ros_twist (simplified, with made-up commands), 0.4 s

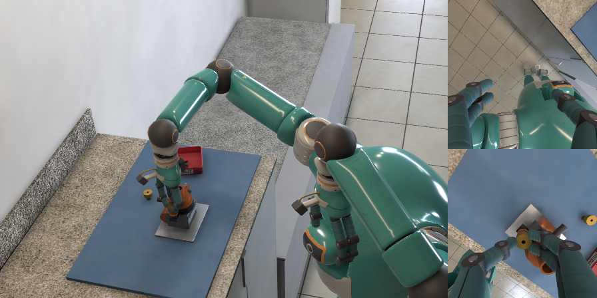R 418 -328 1046, 1 0 -100, 10 -100 0, 14, tips 0 -16 144, 12 15 146, -12 14 146. L 248 177 1300, 1 0 -100, 0 -100 0, 92, tips 0 55 145, 12 -54 147, -12 -54 147. Base. Camera 763 991 2288, -28 -73 -62, -91 40 -6

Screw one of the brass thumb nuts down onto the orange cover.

right_twist: {linear: {x: 0.001, y: 0.000, z: 0.000}, angular: {x: 0.00, y: 0.00, z: -0.06}}
right_gripper: {position: 0.000}
right_thumb: {thumb_x: 0.000, thumb_y: -0.013, thumb_z: 0.008}
right_index: {index_x: 0.000, index_y: 0.012, index_z: 0.006}
right_middle: {middle_x: 0.000, middle_y: 0.010, middle_z: 0.006}
left_twist: {linear: {x: 0.000, y: 0.000, z: 0.000}, angular: {x: 0.00, y: 0.00, z: 0.00}}
left_gripper: {position: 0.093}
left_thumb: {thumb_x: 0.000, thumb_y: 0.000, thumb_z: 0.000}
left_index: {index_x: 0.000, index_y: 0.000, index_z: 0.000}
left_middle: {middle_x: 0.000, middle_y: 0.000, middle_z: 0.000}
cmd_vel: {linear: {x: 0.000, y: 0.000}, angular: {z: 0.000}}
